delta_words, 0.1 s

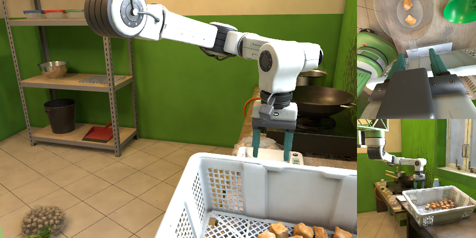R 215 347 687, 0 100 0, 96 0 -29, 60. Camera 530, -1 35 94, 100 2 0

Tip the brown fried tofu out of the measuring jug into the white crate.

R left 7 down 46 away 2 tipaway 0 close 12
